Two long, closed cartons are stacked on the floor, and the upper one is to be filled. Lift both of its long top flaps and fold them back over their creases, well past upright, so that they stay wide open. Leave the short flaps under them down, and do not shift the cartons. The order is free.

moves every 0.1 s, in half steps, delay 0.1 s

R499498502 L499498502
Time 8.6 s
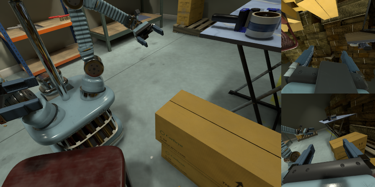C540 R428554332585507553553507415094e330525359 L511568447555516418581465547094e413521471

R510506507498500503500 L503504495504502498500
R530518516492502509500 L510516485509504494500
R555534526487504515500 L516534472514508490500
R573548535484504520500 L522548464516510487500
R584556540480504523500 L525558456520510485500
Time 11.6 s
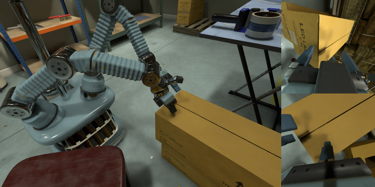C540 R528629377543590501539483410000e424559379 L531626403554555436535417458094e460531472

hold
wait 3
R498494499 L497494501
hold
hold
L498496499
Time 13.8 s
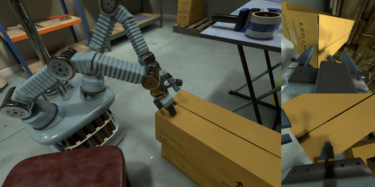C540 R528632377543590501539482410000e425560380 L531626402554555436536417458094e460531472

R499518502 L506498495
R499516502 L507496493
L506496492
L506496492
L506496492
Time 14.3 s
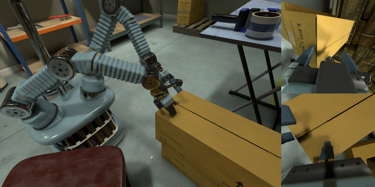C540 R528632377543590501539482410000e425561380 L533626401554555436536417458094e462532472

L507496493
L500496500
hold
hold
hold
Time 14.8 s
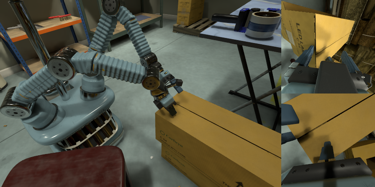C540 R528632377543590501539482410000e425561380 L534626400554556437536417457094e462532471

hold
hold
L501492498
L502488497
L503486495
L503486495
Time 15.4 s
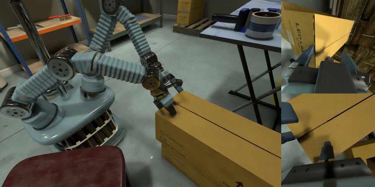C540 R528632377543590501539482410000e425561380 L534625400554556437536417458094e462532471

L502484497
L504476498
L509456501497500498500
L517438504
R497516501 L531426514498496496500
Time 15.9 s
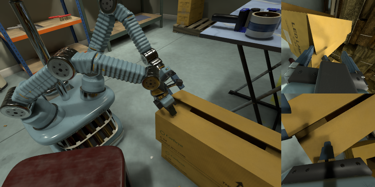C540 R528632377543590501539482410000e425560380 L535619400554555436536417458094e459531472

L546426529496494495500
L558434542495494494500
L566452552495494494500
L569472562496492495500
L567492565496492495500
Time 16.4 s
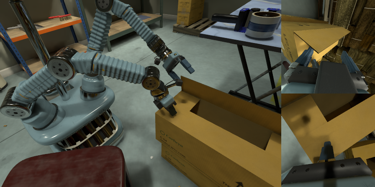C540 R528632377543590501539482410000e425560380 L547605408558552437535414462094e454529475

L564514563496492495500
L554528556496494495500
L534522535
L513508516
L502496501500498500500
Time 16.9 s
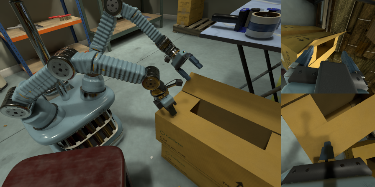C540 R528632377543590501539482410000e425560380 L561609422563548439534412467094e462533476

L498496499500498500500
L498496499
hold
R497504501 L494496491500502500500
R497484501 L488496475502508501500
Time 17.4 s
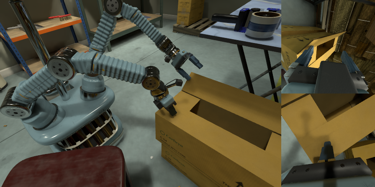C540 R528632377543590501539482410000e425560380 L561608422564548439535412467094e462533476

R490464500 L484496453506514502500
R474448502501500498500 L481498432509520504500
R453442497501498498519 L483506416511524505500
R432438490 L486514403511528505500
R419438481501500498540 L492522398511530505500
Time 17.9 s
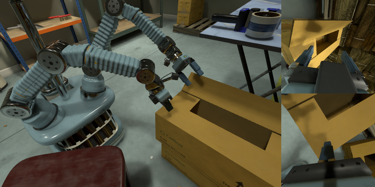C540 R521623376543590502540483410006e419553379 L558610407552554434531416456094e464534474

R413440479501500498536 L495526397513532506500
R412442474500498500540 L499530402513532506500
R410444472500498500537 L501532413514532507500
R409444470500500500537 L501534423514532507500
R409446470500500500500 L501530435513532506500
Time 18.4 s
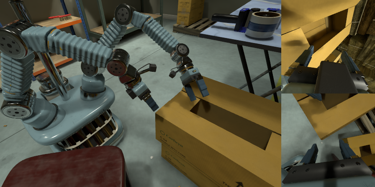C540 R500609371545589503540483410078e399534375 L557618382528565429521424439094e477542460

R415448471 L500530447511532505500
R427454472500498500500 L500532454511528505500
R443462478 L500540457509520504500
R457470481 L503544453
R473480489 L504546455500502500500
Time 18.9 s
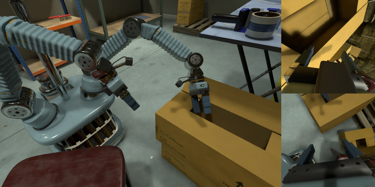C540 R483598365546589503541482411093e378525370 L557627370509572431510431429094e487553446

L505540457
R496494499 L504532466
R498496499 L502522475
L501512484
L500504493
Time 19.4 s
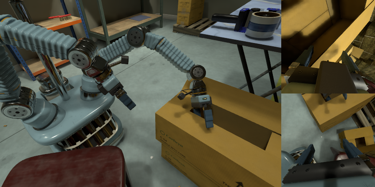C540 R479596363545589503541482411093e375524369 L559637360508572431509431429094e491561440

hold
hold
hold
L499478502
L499458502
L498436499
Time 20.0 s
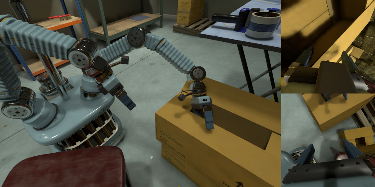C540 R479596363545589503541482411093e375524369 L559637360509572431509431429094e491561439

L495424497
L485408490
L471400485
L446406483
L424424487
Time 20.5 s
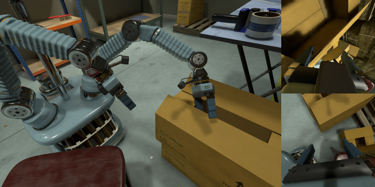C540 R479596363545589503541482411093e375524369 L556617358509572431509430429094e485553439

L405442491
L394458493
L390476495502502501500
L386490493
L391510493
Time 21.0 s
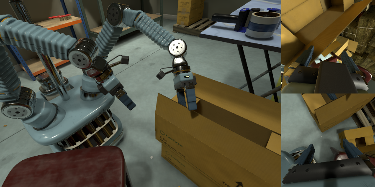C540 R479596363545589503541482411093e375524369 L533604356509572431509430429094e470537446

L392522492
L412530494
L434532494
L465520495
L485506497
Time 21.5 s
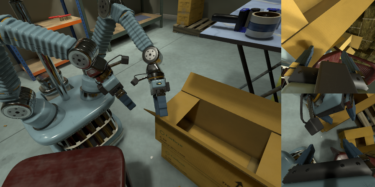C540 R479596363545589503541482411093e375524369 L509610354509572431509431428094e462531452

hold
hold
hold
L508490524503500499500
L514480551506500499500
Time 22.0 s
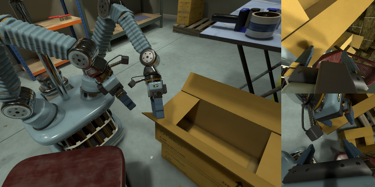C540 R479596363545589503541482411093e375524369 L508611354508572431509431428094e461531451

L518468577507500500500
L513462591506500502500
L509456600506500502500
L506454601506500502500
L505452600509500501500
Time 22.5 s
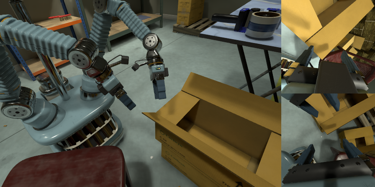C540 R479596363545589503541482411093e375524369 L511604373508575435509434425094e455527463

L503454599509500501500
L500460582507500500500
L502472562504500501500
L502484533
hold
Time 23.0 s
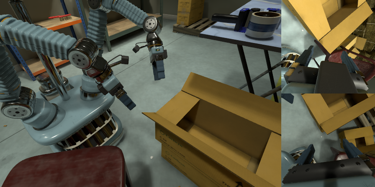C540 R479596363545589503541482411093e375524369 L512595396508579439510439422094e445526475

hold
hold
hold
hold
hold
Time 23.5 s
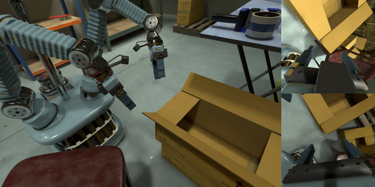C540 R479596363545589503541482411093e375524369 L513594396508579439510439422094e445526475

hold
hold
hold
hold
hold
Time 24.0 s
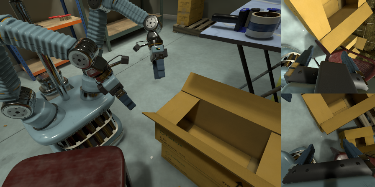C540 R479596363545589503541482411093e375524369 L513594396508579439510439421094e445526475

done
